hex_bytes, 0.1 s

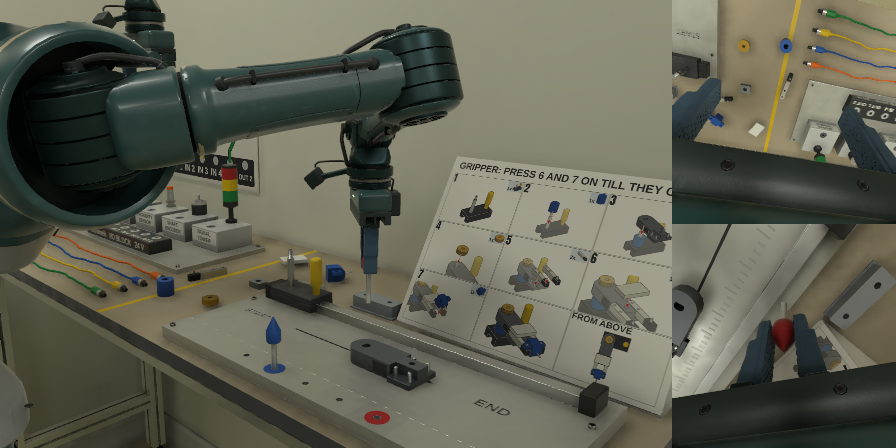R 51 289 942, 0 100 0, -10 0 99, 19. L -322 56 1120, 0 100 0, -71 0 70, 110. Base. Camera 388, 0 23 97, 100 0 0

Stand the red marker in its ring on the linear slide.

8296DE7F3800800800FF2800800800800800800000800800800
